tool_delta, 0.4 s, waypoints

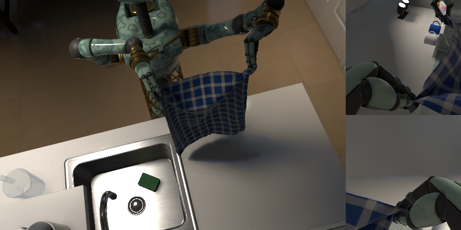R -130 755 408, 40 50 -77, 0 -84 -54, 0, tips 11 37 104, 18 40 105, 2 40 106. L 145 732 482, -7 60 -79, 58 67 46, 0, tips 11 -38 104, 19 -41 105, 3 -39 106. Camera 2182, -10 91 41, 99 11 0

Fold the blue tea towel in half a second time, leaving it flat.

R532535471490494479500t506529484i497482489m503487492 L504541525489501482501t505471484i497520489m502510494
